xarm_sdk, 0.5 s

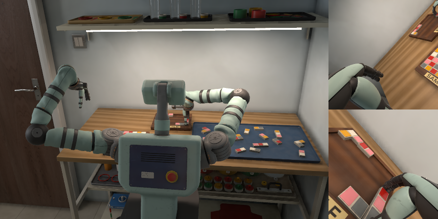R 608 -61 871, -5 1 -100, 100 2 -5, 70, tips 13 -2 105, 18 80 106, 4 80 105. L 334 420 1092, 0 0 -100, -100 0 0, 81, tips 13 10 103, 18 -89 104, 3 -90 105. Base. Camera -918 -186 1643, 90 15 -41, 15 -99 -3
right.set_servo_cartesian([608.4, -61.4, 870.8, -176.9, -0.4, 90.9])
right.set_gripper_position(737)
right.move_thumb(13.1, -2.4, 104.9)
right.move_index(17.7, 79.8, 105.7)
right.move_middle(3.8, 80.4, 105.3)
left.set_servo_cartesian([333.7, 420.1, 1091.7, 179.8, -0.2, -89.9])
left.set_gripper_position(850)
left.move_thumb(12.7, 10.3, 103.3)
left.move_index(17.8, -89.0, 104.3)
left.move_middle(3.5, -89.5, 105.2)
base.move(0.0, 0.0, 0.0)

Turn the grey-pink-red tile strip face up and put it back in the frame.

right.set_servo_cartesian([608.5, -61.4, 870.9, -176.9, -0.4, 91.0])
right.set_gripper_position(772)
right.move_thumb(12.8, -3.7, 104.8)
right.move_index(17.7, 80.9, 105.6)
right.move_middle(3.8, 81.9, 105.3)
left.set_servo_cartesian([333.6, 420.3, 1091.7, 179.7, -0.2, -89.9])
base.move(0.1, 0.0, 0.0)
